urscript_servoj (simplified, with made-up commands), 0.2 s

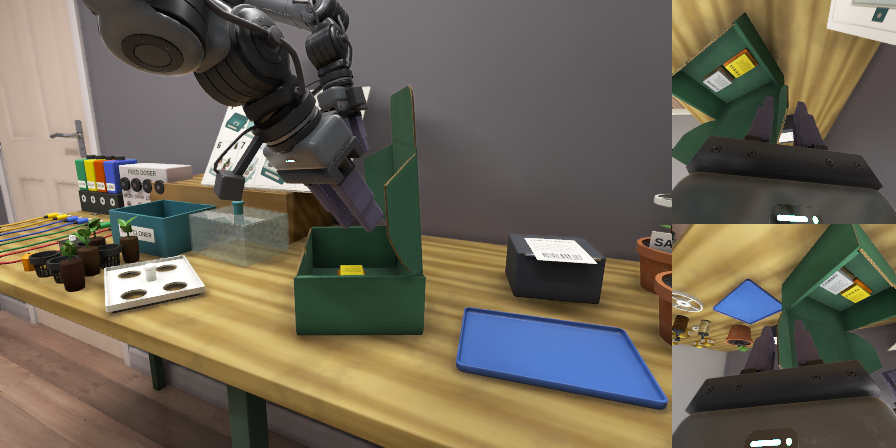R joints -47 44 -25 122 23 -32 20, 242 -273 190, 62 5 -78, -20 98 -9, 30. L joints 63 30 -96 99 -54 -28 78, 436 52 243, 17 -25 -95, 93 37 7, 30. Torso joints 742. Base. Camera 2 -665 294, 46 86 -24, 88 -48 -2
right: servoj([-0.8161, 0.7676, -0.4363, 2.1332, 0.4070, -0.5507, 0.3445])
right: rq_move(174)
left: servoj([1.1076, 0.5295, -1.6800, 1.7262, -0.9410, -0.4823, 1.3678])
left: rq_move(173)
set_torso([0.742])
set_base([0.000, 0.000, 0.0000])

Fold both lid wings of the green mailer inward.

right: servoj([-0.7925, 0.8984, -0.3735, 2.1736, 0.1938, -0.6334, 0.5109])
left: servoj([1.1321, 0.4646, -1.6816, 1.6537, -1.0111, -0.4390, 1.3586])
set_base([0.000, 0.000, 0.0003])
